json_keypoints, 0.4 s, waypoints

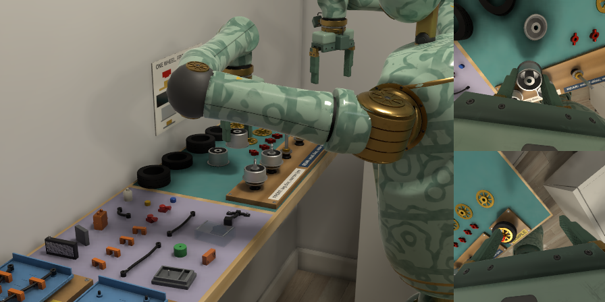R 482 -313 131, 0 0 -100, -32 -95 0, 110. L 481 129 95, 0 0 -100, -42 -91 0, 44. Camera -271 1196 558, 55 -75 -36, -81 -59 -1
{"right": {"points": [482.5, -313.2, 250.6, 503.1, -251.7, 130.5, 461.8, -374.9, 130.7]}, "left": {"points": [481.0, 128.6, 215.5, 467.7, 100.1, 95.3, 494.6, 158.0, 95.6]}}

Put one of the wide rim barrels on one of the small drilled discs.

{"left": {"points": [430.1, 12.5, 247.6, 417.7, -13.5, 127.9, 441.6, 36.8, 127.4]}}
